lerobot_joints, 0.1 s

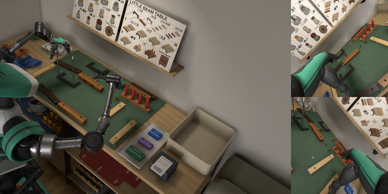R joints 105 41 -62 83 84 -82 6, 649 -148 1090, 0 1 -100, 82 57 0, 96, tips 15 -12 123, 21 106 124, 4 106 125, -13 107 122, -28 104 102. L joints 101 54 -42 107 72 -109 41, 538 250 1162, 0 1 -100, -100 -1 0, 96, tips 15 12 123, 21 -106 124, 4 -106 125, -13 -107 122, -28 -104 102. Torso joints 193. Base. Camera -173 -1099 2232, 56 49 -67, 74 -66 14
{"right_j1.pos": 104.6, "right_j2.pos": 40.9, "right_j3.pos": -62.5, "right_j4.pos": 83.3, "right_j5.pos": 83.9, "right_j6.pos": -81.8, "right_j7.pos": 6.5, "right_grip.pos": 100, "right_thumb_x.pos": 15.0, "right_thumb_y.pos": -12.1, "right_thumb_z.pos": 123.1, "right_index_x.pos": 21.1, "right_index_y.pos": 105.7, "right_index_z.pos": 124.2, "right_middle_x.pos": 4.0, "right_middle_y.pos": 106.4, "right_middle_z.pos": 125.3, "right_ring_x.pos": -12.5, "right_ring_y.pos": 106.7, "right_ring_z.pos": 121.6, "right_little_x.pos": -28.1, "right_little_y.pos": 104.4, "right_little_z.pos": 102.2, "left_j1.pos": 100.8, "left_j2.pos": 54.3, "left_j3.pos": -42.3, "left_j4.pos": 107.3, "left_j5.pos": 72.0, "left_j6.pos": -109.5, "left_j7.pos": 40.8, "left_grip.pos": 100, "left_thumb_x.pos": 15.2, "left_thumb_y.pos": 12.1, "left_thumb_z.pos": 123.1, "left_index_x.pos": 21.1, "left_index_y.pos": -105.8, "left_index_z.pos": 124.2, "left_middle_x.pos": 4.0, "left_middle_y.pos": -106.4, "left_middle_z.pos": 125.3, "left_ring_x.pos": -12.5, "left_ring_y.pos": -106.9, "left_ring_z.pos": 121.6, "left_little_x.pos": -28.1, "left_little_y.pos": -104.5, "left_little_z.pos": 102.2, "t1.pos": 193.3, "forward.pos": 0.0, "left.pos": 0.0, "turn_left.pos": 0.0}

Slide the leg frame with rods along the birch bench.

{"right_j1.pos": 104.5, "right_j2.pos": 41.1, "right_j3.pos": -62.5, "right_j4.pos": 83.5, "right_j5.pos": 83.9, "right_j6.pos": -81.8, "right_j7.pos": 6.4, "right_grip.pos": 100, "right_thumb_x.pos": 14.9, "right_thumb_y.pos": -12.0, "right_thumb_z.pos": 123.1, "right_index_x.pos": 21.1, "right_index_y.pos": 105.6, "right_index_z.pos": 124.2, "right_middle_x.pos": 3.9, "right_middle_y.pos": 106.3, "right_middle_z.pos": 125.3, "right_ring_x.pos": -12.6, "right_ring_y.pos": 106.7, "right_ring_z.pos": 121.6, "right_little_x.pos": -28.2, "right_little_y.pos": 104.3, "right_little_z.pos": 102.2, "left_j1.pos": 100.9, "left_j2.pos": 54.2, "left_j3.pos": -42.3, "left_j4.pos": 107.3, "left_j5.pos": 72.0, "left_j6.pos": -109.5, "left_j7.pos": 40.8, "left_grip.pos": 100, "left_thumb_x.pos": 15.1, "left_thumb_y.pos": 12.1, "left_thumb_z.pos": 123.1, "left_index_x.pos": 21.0, "left_index_y.pos": -105.8, "left_index_z.pos": 124.2, "left_middle_x.pos": 4.0, "left_middle_y.pos": -106.4, "left_middle_z.pos": 125.3, "left_ring_x.pos": -12.5, "left_ring_y.pos": -106.9, "left_ring_z.pos": 121.6, "left_little_x.pos": -28.1, "left_little_y.pos": -104.5, "left_little_z.pos": 102.2, "t1.pos": 193.2, "forward.pos": 31.3, "left.pos": -9.4, "turn_left.pos": 2.4}
